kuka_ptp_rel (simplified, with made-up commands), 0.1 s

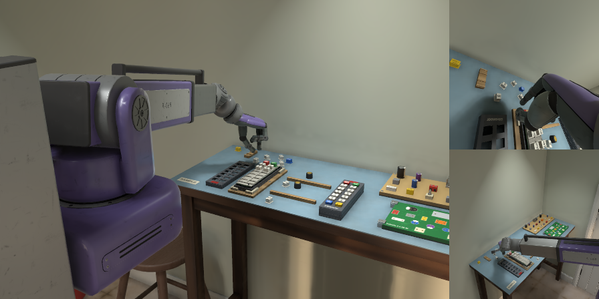R joints -17 79 179 -43 -56 65, 786 123 65, 8 -14 -99, 85 -50 14, 0, tips 16 36 120, 16 59 122, 6 35 84, -8 31 76, -18 31 68. Torso joints 681. Base. Camera -411 -571 559, 78 53 -34, 55 -83 -3

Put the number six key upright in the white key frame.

PTP_REL {A1 1.47, A2 0.41, A3 7.0, A4 8.08, A5 2.62, A6 -11.60}
GRIP(6.6)
